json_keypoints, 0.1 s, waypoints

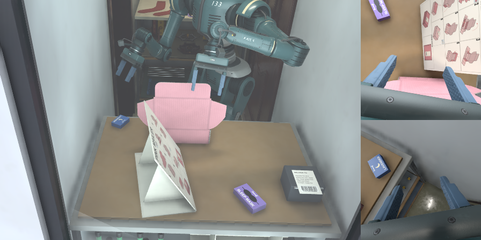R 489 -146 952, 58 -1 -82, -1 -100 0, 67. L 484 379 1118, 38 23 -89, 67 -73 10, 84. Base. Camera 1325 1147 1769, -56 -60 -57, -75 66 4
{"right": {"points": [419.6, -144.7, 1050.3, 489.3, -102.2, 952.2, 488.3, -189.0, 952.3]}, "left": {"points": [438.0, 351.9, 1225.4, 519.1, 341.2, 1123.4, 449.3, 417.0, 1112.6]}, "base": [0.0, 0.0, 0.000]}

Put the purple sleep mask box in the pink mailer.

{"right": {"points": [419.4, -144.8, 1049.7, 489.2, -102.3, 951.7, 487.9, -189.1, 951.6]}, "left": {"points": [457.5, 415.9, 1194.2, 532.8, 414.7, 1087.3, 451.9, 479.0, 1079.8]}, "base": [-0.3, 0.6, 0.000]}
